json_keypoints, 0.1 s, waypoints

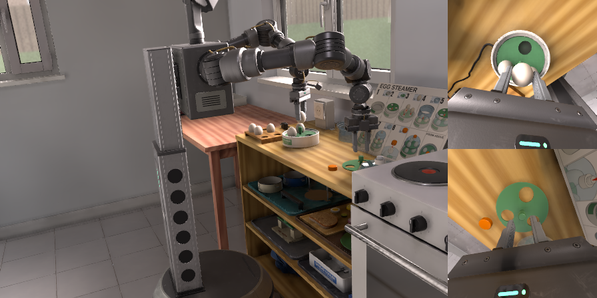R 553 -372 71, 0 0 -100, 97 -24 0, 32. L 492 19 132, 0 0 -100, -78 -62 0, 42. Base. Camera -300 -1758 557, 22 94 -27, 96 -26 -9
{"right": {"points": [553.9, -372.2, 190.7, 527.8, -366.0, 70.8, 578.7, -378.5, 70.6]}, "left": {"points": [492.8, 19.4, 252.3, 468.2, 0.2, 132.4, 516.4, 38.7, 132.3]}, "base": [0.0, 0.0, 0.000]}

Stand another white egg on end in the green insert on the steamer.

{"right": {"points": [554.3, -371.9, 190.9, 528.2, -365.6, 71.1, 579.1, -378.1, 70.8]}, "left": {"points": [509.7, 1.0, 244.2, 486.5, -18.3, 124.3, 532.4, 19.1, 124.0]}, "base": [0.0, 0.0, -0.001]}
